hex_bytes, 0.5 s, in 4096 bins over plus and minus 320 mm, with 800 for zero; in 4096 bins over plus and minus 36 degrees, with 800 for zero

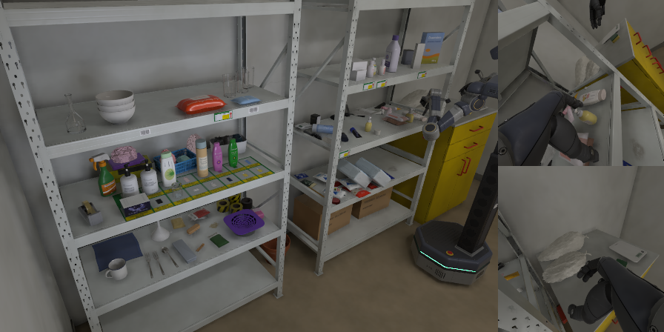R 1668 733 2610, -58 78 24, 37 -1 93, 53, tips 15 13 124, 24 81 125, 6 81 126, -10 40 66, -22 39 59. L 1278 790 2367, -7 94 34, -42 28 -86, 89, tips 15 5 124, 24 -96 127, 6 -102 126, -10 -40 66, -21 -39 59. Base. Camera 942, 0 47 88, 100 0 0

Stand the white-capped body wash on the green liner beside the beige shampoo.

8008038018008008007208008008008008008008008008008008008008008008008695E794181B6FCB974D97FF7B180A7FD81880A7FF8388018008017F08027FD7F8800800800
